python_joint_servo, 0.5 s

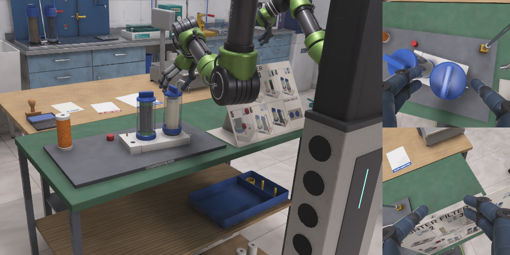R joints 12 -4 136 37 -93 97, 512 -247 367, 55 -16 -82, -28 -96 0, 55, tips 0 -37 145, 12 35 146, -12 35 146. L joints -13 -4 115 23 -80 100, 515 120 223, 41 20 -89, 11 -98 -17, 78, tips 0 48 145, 12 -46 147, -12 -47 146. Torso joints 835. Base. Camera -613 861 605, 75 -55 -37, -58 -82 4
right.servo_j([0.201, -0.066, 2.367, 0.652, -1.620, 1.695])
right.gripper.move(0.055)
right.move_thumb(0.000, -0.037, 0.145)
right.move_index(0.012, 0.035, 0.146)
right.move_middle(-0.012, 0.035, 0.146)
left.servo_j([-0.223, -0.075, 2.005, 0.396, -1.397, 1.752])
left.gripper.move(0.078)
left.move_thumb(0.000, 0.048, 0.145)
left.move_index(0.012, -0.046, 0.147)
left.move_middle(-0.012, -0.047, 0.146)
torso.move(0.835)
base.move(0.000, 0.000, 0.000)

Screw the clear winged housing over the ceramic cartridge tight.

right.servo_j([0.201, -0.069, 2.371, 0.652, -1.621, 1.695])
right.move_thumb(0.000, -0.038, 0.145)
right.move_index(0.012, 0.035, 0.147)
left.servo_j([-0.231, -0.004, 2.022, 0.281, -1.663, 1.873])
left.gripper.move(0.079)
left.move_thumb(0.000, 0.048, 0.146)
left.move_index(0.012, -0.047, 0.147)
